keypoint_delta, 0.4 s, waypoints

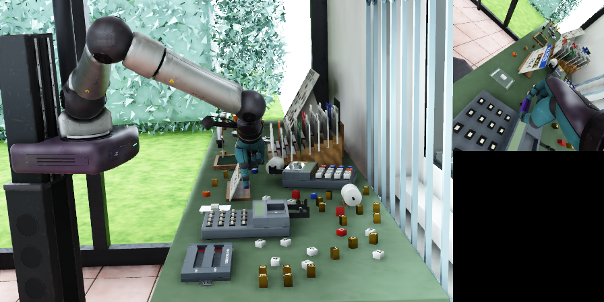R 27 395 1502, 0 100 0, -1 0 100, 18, tips 15 24 124, 15 67 125, 6 45 63, -10 43 56, -22 42 51. Base. Camera 501, -1 21 98, 100 5 0

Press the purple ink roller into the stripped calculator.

R570522425499500513502501482t501512498i502488497m500500500r500500500l501499500 B500500500
